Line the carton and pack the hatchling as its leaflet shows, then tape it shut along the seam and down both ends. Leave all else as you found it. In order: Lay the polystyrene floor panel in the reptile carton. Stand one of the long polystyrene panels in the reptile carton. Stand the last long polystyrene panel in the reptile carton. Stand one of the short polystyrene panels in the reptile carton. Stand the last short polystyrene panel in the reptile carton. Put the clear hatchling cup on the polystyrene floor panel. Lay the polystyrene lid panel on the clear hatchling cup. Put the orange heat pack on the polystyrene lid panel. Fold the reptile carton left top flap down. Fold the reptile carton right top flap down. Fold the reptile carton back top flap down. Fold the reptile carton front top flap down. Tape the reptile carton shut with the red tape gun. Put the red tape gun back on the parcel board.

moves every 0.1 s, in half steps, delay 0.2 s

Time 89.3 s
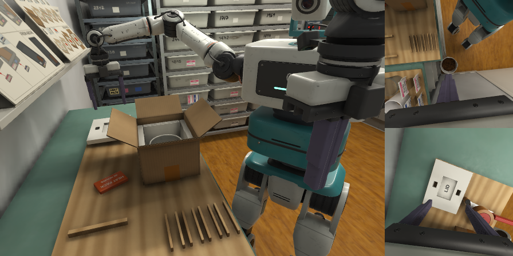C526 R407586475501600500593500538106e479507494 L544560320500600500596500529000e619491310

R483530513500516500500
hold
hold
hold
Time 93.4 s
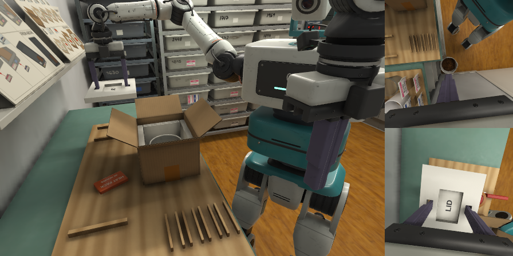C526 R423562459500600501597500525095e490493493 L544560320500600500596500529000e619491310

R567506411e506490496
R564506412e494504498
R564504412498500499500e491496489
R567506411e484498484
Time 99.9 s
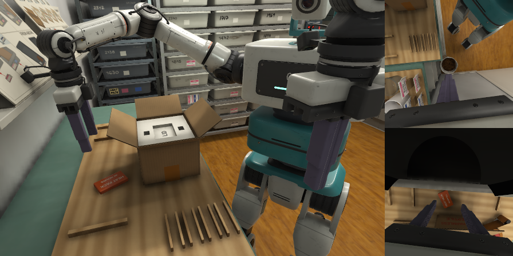C526 R422582391503600507475494597078e461503448 L544560320500600500596500529000e619491310

R504544493499476497500
R501524496500486500500
R500508500
hold
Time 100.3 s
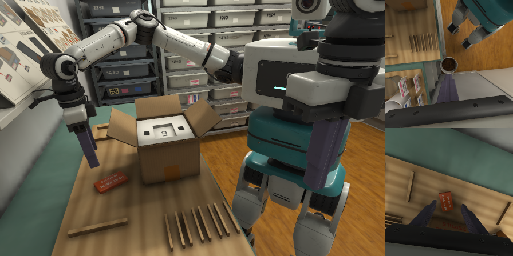C526 R423591389504600507458495591078e459506446 L544560320500600500596500529000e619491310

hold
hold
R506522500499490496500
R511544499500480494500
R513560500501474492500
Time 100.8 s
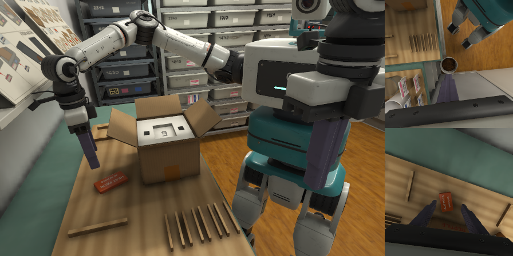C526 R423593389504600507455496589078e458507446 L544560320500600500596500529000e619491310

R515568499499470489500
R513568498499472491500
R511562499498478493500
R506548500499488496500
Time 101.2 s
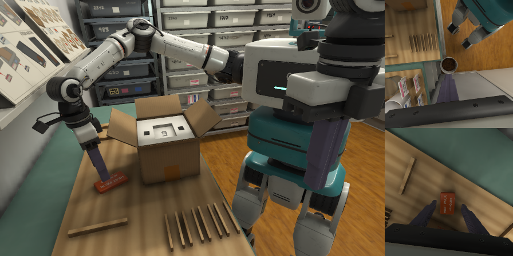C526 R426607389510599509437499578078e456514443 L544560320500600500596500529000e619491310

R502532501500496500500
R500516500
hold
hold
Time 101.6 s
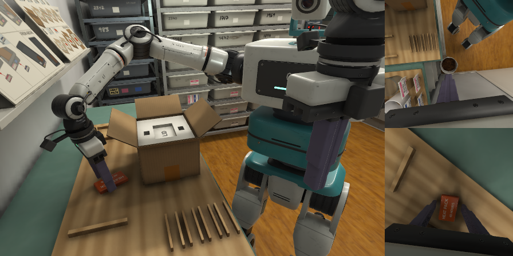C526 R427615389510599509433500574078e455517442 L544560320500600500596500529000e619491310

R498500499500500500470
hold
hold
hold
hold
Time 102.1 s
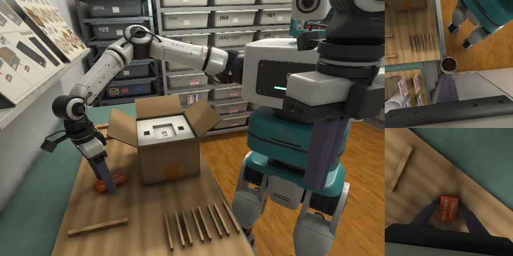C526 R427615389510599509433500574075e455517441 L544560320500600500596500529000e619491310

hold
hold
R500500500500500500491
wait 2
R497472501497506501500
R491444501497512503500
R485430501495520509500
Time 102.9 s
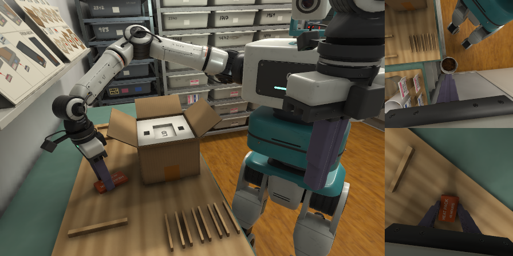C526 R427615389510599509433500575055e455516443 L544560320500600500596500529000e619491310

R480428504494528513500
R475426504494532513500
R475428506494534513500
R477428507494534513500
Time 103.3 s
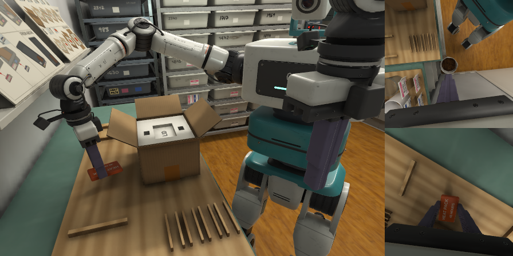C526 R423599390504600503447499585055e458509450 L544560320500600500596500529000e619491310

R478430507494534513500
R478430507494534511500
R480432508493534508500e512484519
R482434509494536506500e512486519
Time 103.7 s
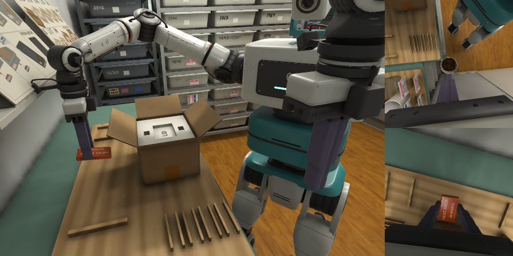C526 R418584391494600498471501596055e461503456 L544560320500600500596500529000e619491310

R487440513494536504500
R491444514495536502500
R495450513495536502500
R503456516496536501500
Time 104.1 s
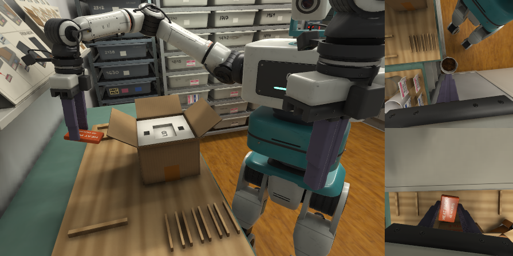C526 R415570394489599495498505600055e464500460 L544560320500600500596500529000e619491310

R511464518497536497500
R521472520498536495500
R530478523496536494500
R542484527496536494500
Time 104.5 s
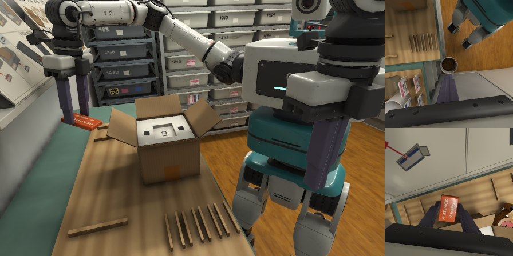C526 R416560397488599495526508596055e467496463 L544560320500600500596500529000e619491310

R548490527496536492500
R554496527496536492500
R560500529497536490500
R565502531497534490500
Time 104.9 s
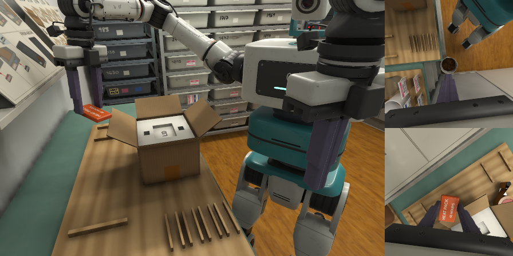C526 R425557403491599494552510585055e471496472 L544560320500600500596500529000e619491310

R571506533495534490500
R573508534495536490500
R575510534498536489500
R577512535498536489500
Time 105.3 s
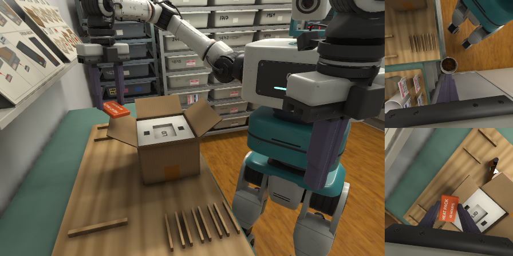C526 R440558410495600492573509568055e475501484 L544560320500600500596500529000e619491310

R579514534497536490500
R581514534497534490500
R581514534498534489500e546512552
R572512531498530489500e551500543
